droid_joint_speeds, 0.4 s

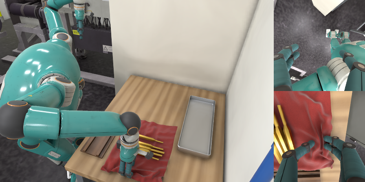R joints 90 134 -80 119 -70 71 -49, 304 -525 897, 0 0 -100, -59 -81 0, 23, tips 0 -21 145, 12 19 146, -12 20 146. L joints 104 128 -28 134 -30 113 -39, 197 328 1101, -10 -1 -99, -1 -100 1, 106, tips 0 62 145, 12 -61 146, -12 -61 146. Torso joints 385. Base. Camera 209 -950 1583, 21 77 -60, 97 -26 1

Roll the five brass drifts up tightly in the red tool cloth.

[0.00, -0.02, 0.01, 0.01, -0.01, 0.00, 0.03, 0.91, 0.000, 0.013, 0.001, 0.000, -0.013, 0.001, 0.000, -0.013, 0.001, 0.00, 0.00, 0.00, 0.00, 0.00, 0.00, 0.00, 0.15, 0.000, 0.000, 0.000, 0.000, 0.000, 0.000, 0.000, 0.000, 0.000, 0.000, 0.000, 0.000, 0.000]
